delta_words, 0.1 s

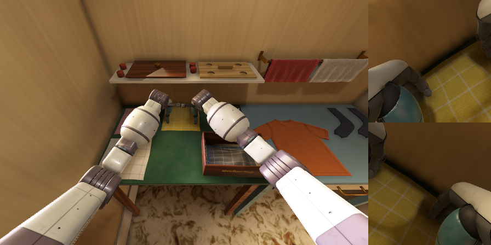R 74 655 698, 0 100 0, 0 0 100, 81, tips 21 7 153, 30 108 155, 6 109 154. L -107 654 702, -1 100 1, 0 1 -100, 80, tips 21 -8 153, 30 -108 155, 6 -108 154. Base. Head 0 46. Camera 683, 0 72 70, 100 0 0

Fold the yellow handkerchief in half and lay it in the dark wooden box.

R away 2t500500500i500501500m500500500 L left 1 down 1 away 1 close 1t500500500i500500500m499500500 B500500500
